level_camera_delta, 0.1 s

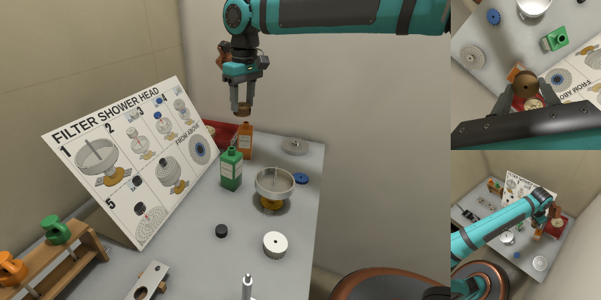R 47 249 611, 0 100 0, -75 0 -66, 51. Camera 458, -1 56 83, 100 1 0

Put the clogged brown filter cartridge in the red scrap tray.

R478510558500474500494
